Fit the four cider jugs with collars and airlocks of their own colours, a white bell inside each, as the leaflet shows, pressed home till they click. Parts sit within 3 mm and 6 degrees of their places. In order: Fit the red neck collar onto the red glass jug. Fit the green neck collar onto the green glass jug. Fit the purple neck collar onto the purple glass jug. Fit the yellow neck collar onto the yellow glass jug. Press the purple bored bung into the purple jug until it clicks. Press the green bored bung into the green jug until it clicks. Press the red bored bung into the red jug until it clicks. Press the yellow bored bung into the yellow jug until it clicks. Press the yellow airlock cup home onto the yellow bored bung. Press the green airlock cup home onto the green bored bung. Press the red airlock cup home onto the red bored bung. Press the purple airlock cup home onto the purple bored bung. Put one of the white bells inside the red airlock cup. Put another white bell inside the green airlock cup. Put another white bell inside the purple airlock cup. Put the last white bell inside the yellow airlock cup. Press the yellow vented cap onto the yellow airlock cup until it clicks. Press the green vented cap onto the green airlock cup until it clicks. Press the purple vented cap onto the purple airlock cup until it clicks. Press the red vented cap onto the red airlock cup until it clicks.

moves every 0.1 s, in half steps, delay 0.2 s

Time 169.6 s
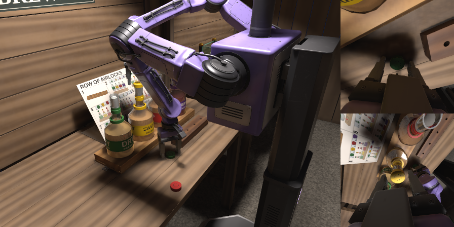C528 R467595499500600500600500504059e545516520 L500667471500600500593500537063e471540440

hold
L500500500500500500460
L500498500500500500460
L500498500500500500460
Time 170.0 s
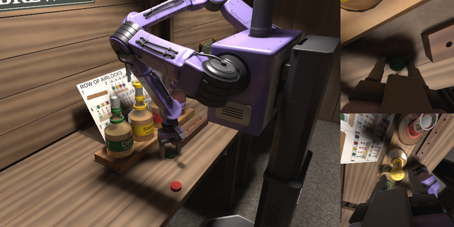C528 R467593499500600500600500504059e545515520 L500668471500600500593500537060e471540440

L500498500500500500490
L500498500500500500490
L500498500500500500490
hold
L500500500
hold
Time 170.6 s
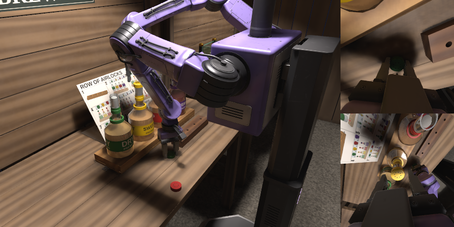C528 R467593499500600500600500504059e545515520 L500668471500600500593500537040e471540440

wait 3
R504482500e505496507
R511468504500500500504 L500498500
R537458511500502500500 L500488500
R565462523 L497474501
R598482534500504500500 L488446500e496458470
R621504542500504500500 L478420499e491440449
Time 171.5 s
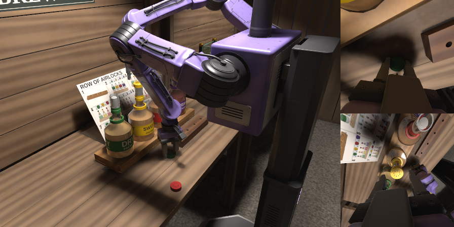C528 R469589500500600500600500504063e549512522 L500667471500600500593500537040e471539440

R634528547500506500500 L465392501e489422425
R637542549 L457374499e490416407
R637554551499504497500e595474560 L452362501e493416393
R633560553499504497500e590484557 L450356500e497424386
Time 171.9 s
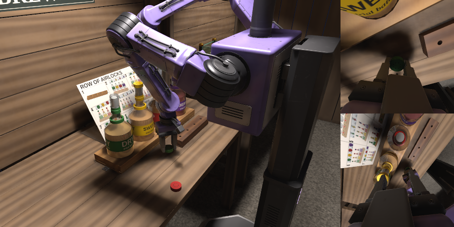C528 R486589506499600500600501501063e563503530 L496656471500600500593500537040e470529431

R628566558499504497500e586494555 L448354499e502434385
R626568561500506500500e584498551 L448354499e508442388
R623572562e581502547 L447354500e513452395
R623574564500504500500e579506544 L447354500e518458402
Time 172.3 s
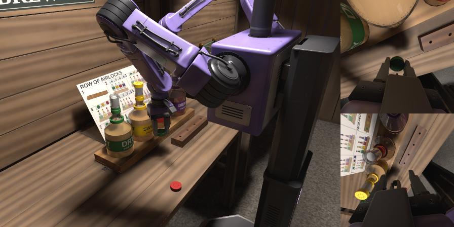C528 R505598514500600500600500499063e577501538 L489635471500600501593500537040e470518414

R619576566499504497500e573510541 L445356499e522464411
R616576567499504497500e570516539 L443356500e523470421
R613578568499506497500e568518538 L438358500e522474432
R612578569e566520534 L434360500e522478444
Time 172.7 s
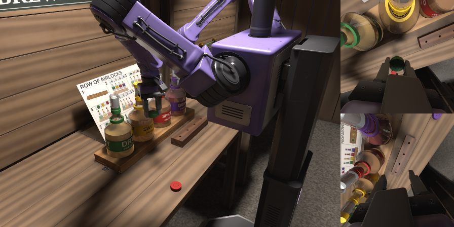C528 R526610525500600500600500497063e588503545 L480610471500600501593500537040e472512400

R611580571500504500500e562524532 L426364498e521482454
R610580573502504501500e559526530 L417372497e517486466
R609582572503504499500e555528528 L407394494e507496479
R608582574503504499500 L400422495e499504490
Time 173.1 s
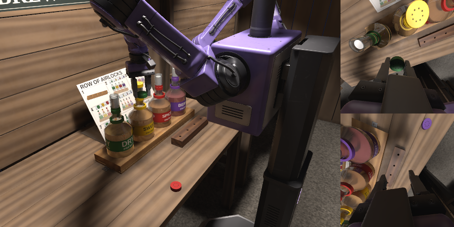C528 R540621535500600499600500494063e598506551 L471593471500600500593500536040e475509391

R607584575501506498500 L394462494e487516499
R607586575 L396498493e477524508
R605588574501506498500 L419526494
R603590574 L446538495
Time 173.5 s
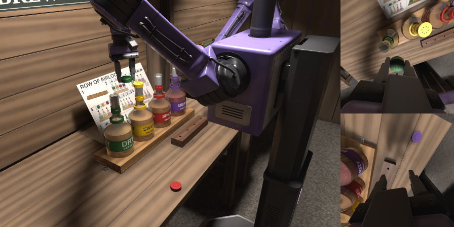C528 R556633545499600499600501492063e606511555 L457581471501600500593499536040e474511390

R598590571503504499500e525548530 L473534499
R590588564e525554532 L489522499
R570576551e520554530 L497512501
R550562534501502498500e516546525
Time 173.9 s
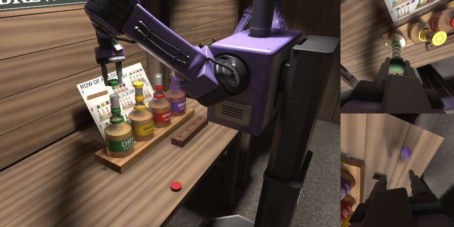C528 R570646556499600499599500490063e611518560 L448586470500600500593500536040e472514391

R529540518
hold
hold
R502502501
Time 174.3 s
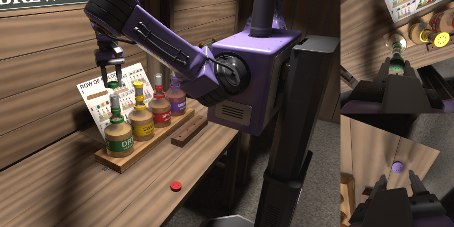C528 R578656561500600500599500489063e613524563 L448587470500600500593500536040e472514392

hold
hold
L501502498505500503500
L499508497510500506500
L500516496522500510500
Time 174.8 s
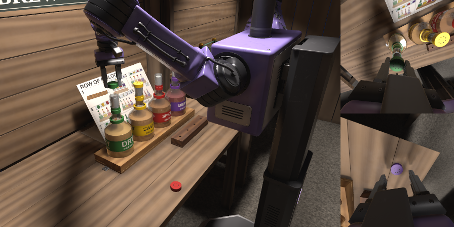C528 R578656561500600500599500489063e613525563 L448587470500600500593500536040e472514391

L501524494530500512500
L503532495533500511500
L502536497529500509500
L503534499519500506500
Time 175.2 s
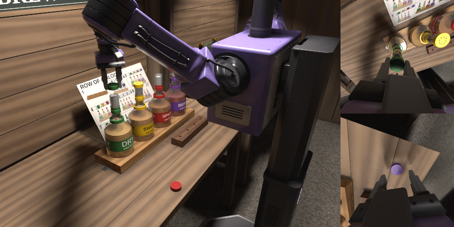C528 R578656561500600500599500489063e613525563 L448589469495599510593501537040e471517383

L500530500
L500520504
L499512506
L498506508498500499500
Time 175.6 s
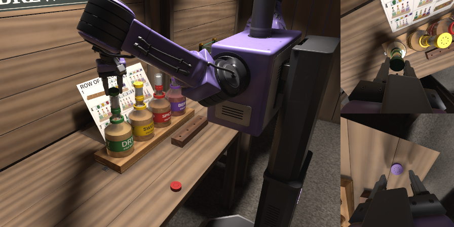C528 R578656561500600500599500489063e613525563 L448594469492598521593500537040e471520379

L496502507496500500500
L497502505487500495500
L498504503477500492500e493488553
L499506502468500487500
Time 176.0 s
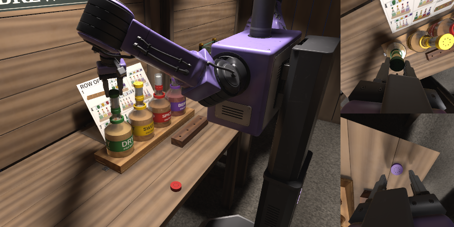C528 R578656561500600500599500489063e613525563 L448595470493598519593500537040e470519381

L500506500466500488500
L501506498474500490500
hold
hold
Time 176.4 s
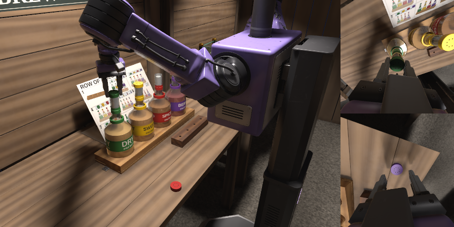C528 R578656561500600500599500489063e613525563 L447596470498600505593500537040e469517391

L501500498
hold
hold
L500506500
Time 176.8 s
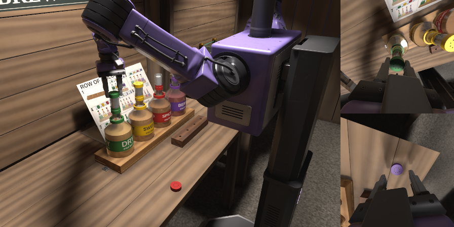C528 R578656561500600500599500489063e613525563 L448596470500600500593500537040e469517393

L500514500
L500520500
L500522500
L500520500
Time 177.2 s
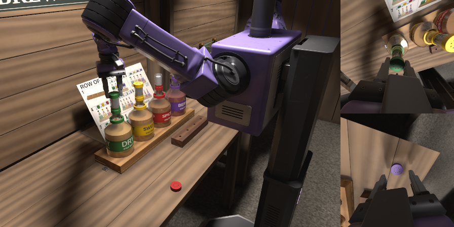C528 R578656561500600500599500489063e613525563 L448598470500600500593500537040e469517393

L500524500
hold
hold
hold
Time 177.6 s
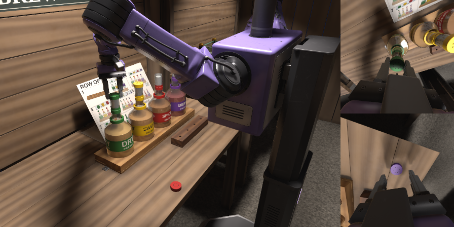C528 R579656561500600500599500489063e613525563 L448598470499600500593501537040e469517393

hold
L500514500
L500504500
L500500500
L500496500
hold
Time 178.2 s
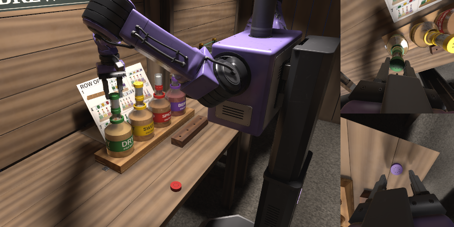C528 R578656561500600500599500489063e613525563 L448598470500600500593500537040e469517393

hold
hold
R501512503 L500496500500500500520
R501524503
R500546504
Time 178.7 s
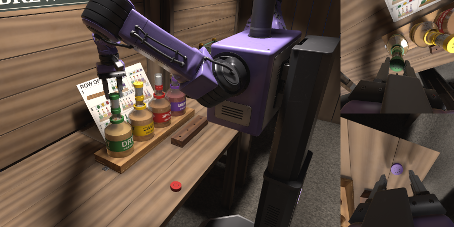C528 R578656561500600500599500489063e613525563 L448598470500600500593500537051e469517393

R498560503 L500498500
R498560503 L500492500
R499550502 L500484500e501500494
R500532500 L501476498
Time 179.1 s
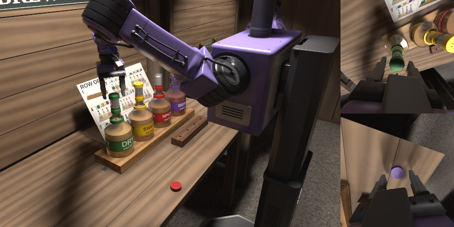C528 R578664562500600500599500489063e614533567 L448597470500600500593500537060e469517393

L501472498
R500506500
hold
hold
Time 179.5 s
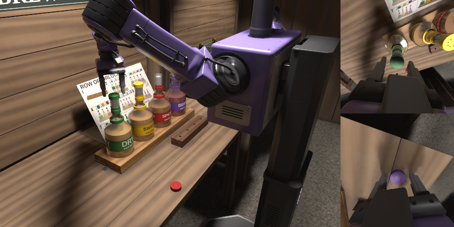C528 R578668562500600500599500489063e615537568 L448594470500600500593500537060e470516392

R500502500500500500460 L500498500
R500500500500500500460
R500500500500500500460
R500498500500500500490
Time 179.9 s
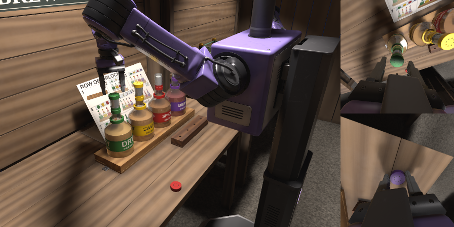C528 R578668562500600500599500489039e615537568 L448593470500600500593500537060e470516392

R500498500500500500490
R500498500500500500490
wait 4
R500490500 L505510491500498500500
R495476502e499478493 L512524479498496499504
R478450506 L523554455497492498500
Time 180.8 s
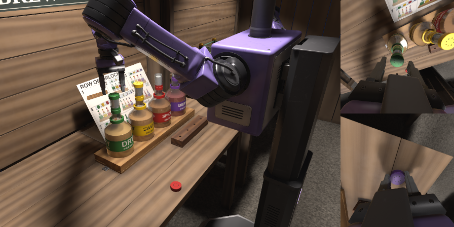C528 R578667562500600500599500489039e614537568 L448594470500600500593500537060e470516392

R456426512 L534580434493488496500
R437404518500498500500e473422471 L540604419491484495500e490524460
R423388523e483422465 L546616413490480494500e489528462
R416380524500498500500e497432464 L551620412490478494500e487532465
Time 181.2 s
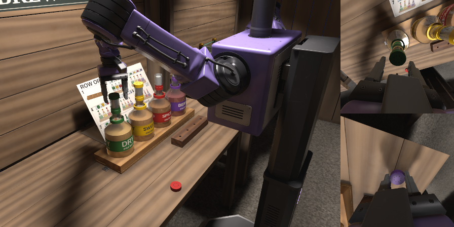C528 R574659564500600500599500489039e612529565 L452603462501600497591500541064e470517388

R410376526e505442466 L559618411488478493500e488530473
R410374526500498500500e508454470 L567614413488480493500e488530477
R410374526e506460473 L575610414488480493500e489528483
R408374525e499466477 L587602418490480494500e490524490
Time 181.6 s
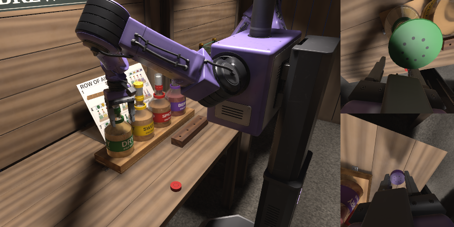C528 R561641567500600500599500490039e611519560 L460621449505600492586500551064e468522383

R408374525500498500500e491468479 L598596422490480492500e490520497
R408374522e481470480 L612584427490478492500e490516506
R408374517e472470480 L622574433490478492500e489514517
R406374512499498502500 L633564439489478491500e484514528
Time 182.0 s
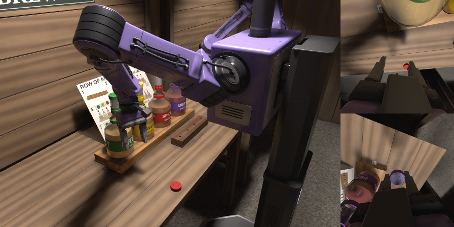C528 R547622571500600501600500490039e611514557 L473636437509599487580500560064e466525382

R405374507 L636558445491480491500e483518543
R402376498 L631560449491480491500e477528554
R403378489500498500500 L619560454493482492500e475538562
R403384473 L593558465495486493500e474546554
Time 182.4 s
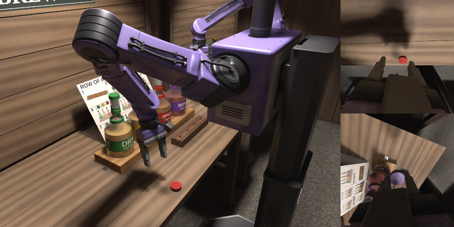C528 R534603573500600501600500491039e605509553 L492645429515598484573500568064e464528387

R403388457 L564550476e478546543
R403402437499498502500 L535536487e485536526
R408420423 Le492522514
R418456425497498501500 L505508498500500500500
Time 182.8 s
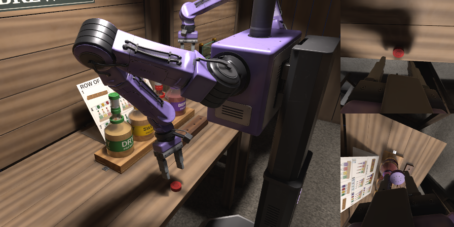C528 R519586568500600501600500492039e596504548 L504653424519597482569500572064e460534395

R436492434
R456524455
R475540475500498500500
R490536490
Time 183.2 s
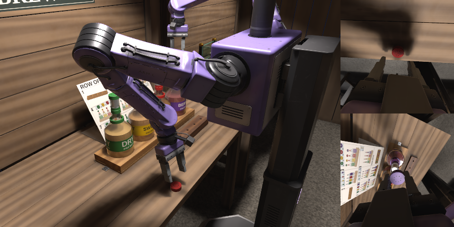C528 R508582558500600500600500492039e587502543 L505654424519597482569500573064e460535396

R497524496
hold
R500506500
hold
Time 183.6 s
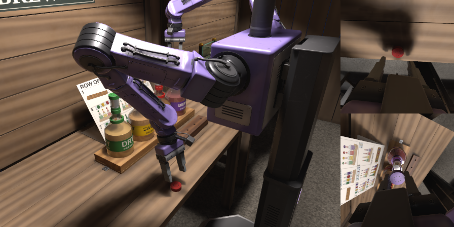C528 R507586556500600500600500493039e584502543 L505654424519597482569500572064e460535396

hold
hold
hold
R500502500504500500500
R501506498512500500500
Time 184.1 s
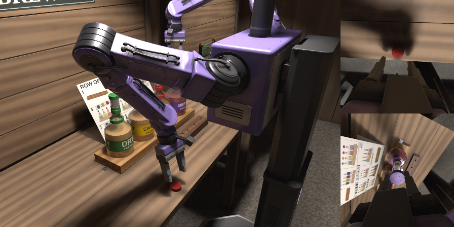C528 R507587556500600500600500493039e584502544 L505654424519597482569500572064e460535396

R501514498523500499500
R499524497533500498500
R499530497535500499500e470480456
R499536497530500499500e469486462
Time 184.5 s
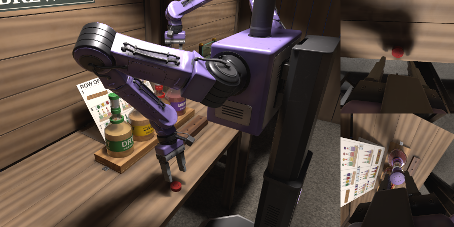C528 R507589556501599511600500493039e583500540 L505654424519597482569500572064e460535396

R500534500
R502530501510500499500
R502520505
R501512507
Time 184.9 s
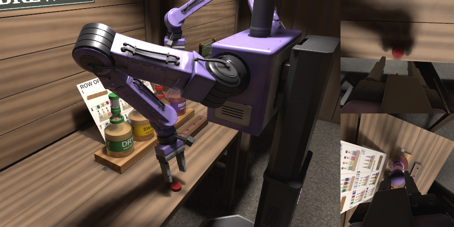C528 R507593556501598522600500493039e579499536 L505654424519597482569500572064e460535396

R501506507
R501502507496500500500
R501504507486500501500
R501506507476500503500
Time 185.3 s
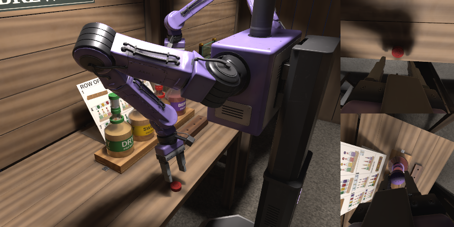C528 R507595557502598522600500493039e578499536 L505654424519597482569500572064e460535396

R500508504466500504500
R499508502464500503500
R499506502471500502500
hold
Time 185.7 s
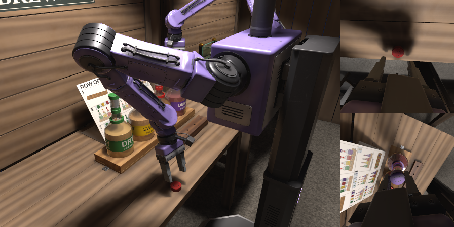C528 R507596557500600505600500493039e581503543 L505654424519597482569500573064e460535396

hold
hold
hold
R500506500
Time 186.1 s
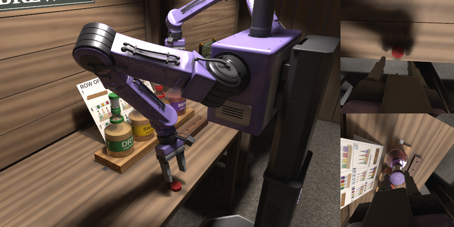C528 R507596557500600500600500493039e582505546 L505654424519597482569500572064e460535396

R500514500
R500520500
R500522500e496510507
R500522500
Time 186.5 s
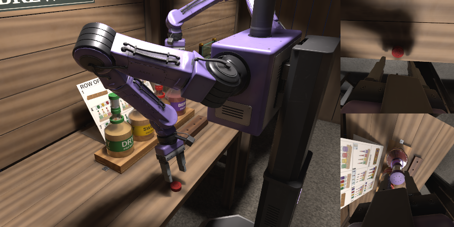C528 R507597557500600500600500493039e581505546 L505654424519597482569500572064e460535396

R499526502
hold
R499526502
hold
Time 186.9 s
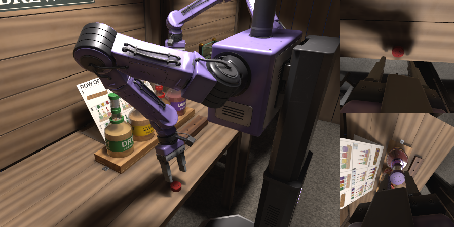C528 R507598557500600500600500493039e581506546 L505654424518597482569500572064e460535396

hold
R501514503
R501506503
R499500502
R499496502
hold
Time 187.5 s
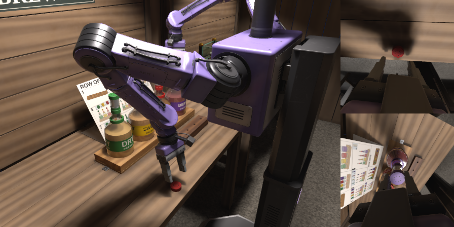C528 R507598557500600500600500493039e581506546 L505654424519597482569500572064e460535396

hold
hold
hold
R500500500500500500500
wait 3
R500500500500500500519 L500514500
L500530500
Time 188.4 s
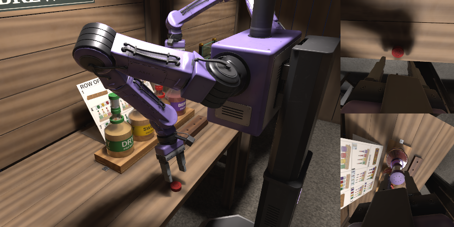C528 R507598557500600500600500493039e581506546 L505654424519597482569500573064e460535396

L498554499
R500498500 L499568497
R500490500 L498568499e485562523
R500478500 L501556498
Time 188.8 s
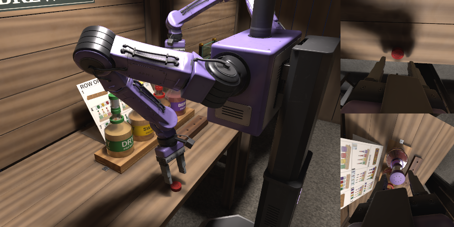C528 R507598557500600500600500493058e581506546 L505660424519597482569500572064e458540399

R500472500 L500538500
R500470500502500501500
R500478500
hold
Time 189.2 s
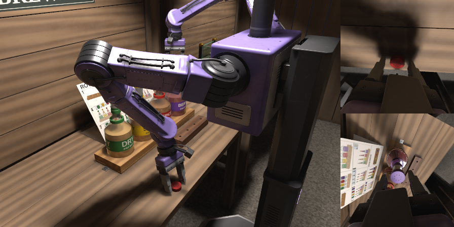C528 R507594557500600500600500493058e582505545 L505668424519597482569500572064e457547401

hold
L500502500500500500460
L500500500500500500460
L500500500500500500460
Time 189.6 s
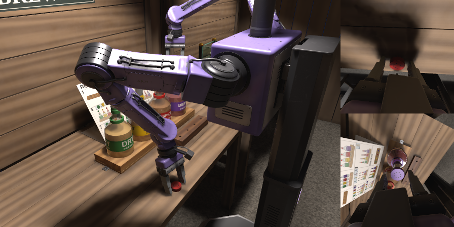C528 R507593557500600500600500493058e583504545 L505668424519597482569500572063e457547401

R500500500 L498500499500500500490
L500500500500500500490
L500500500500500500490
hold
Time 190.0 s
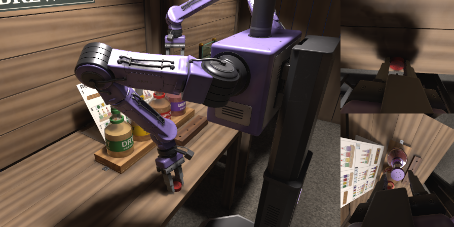C528 R507593557500600500600500493058e583504545 L505668424519597482569500572040e457547401

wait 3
R503486504500496500500 L499488502
R506470510500492500500 L498474508500498500500
R516448529500482500500 L492448527500492500500
R528432548500474500500e548504517 L486426550500486500500e516438493
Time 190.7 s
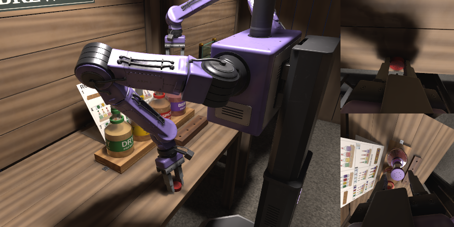C528 R507592557500600500600500494058e583504545 L505667424519597482569500572040e457546401

R542424569500468500500e559510526 L480404573500476500500e521426491
R549424580498464499500e562514528 L477390590500470500500e524424486
R548436575498470499500e551514524 L474382600498466499500e527426485
R538452560500476500500 L472380604498464499500e528432486
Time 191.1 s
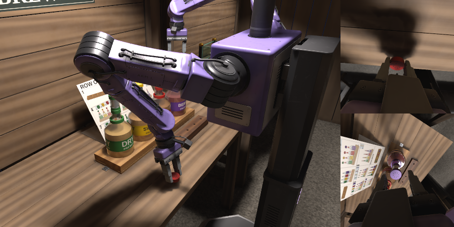C528 R511582564500600500600500506058e591504548 L502657431520597484563500577040e459536400

R525470537 L471378605500462500500e529438489
L471378605501462498500e530442496
L471376605501462498500e528446499
L472376608501462498500e527450508
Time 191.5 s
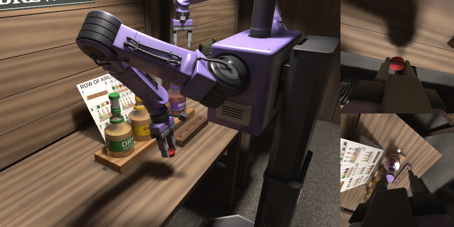C528 R516575573499600500598501519058e596506550 L498639446522597487548501588040e464526398

L472376608501462498500e528454516
L473378611500462500500e528458524
L473380611500462500500
L472380612500462500500
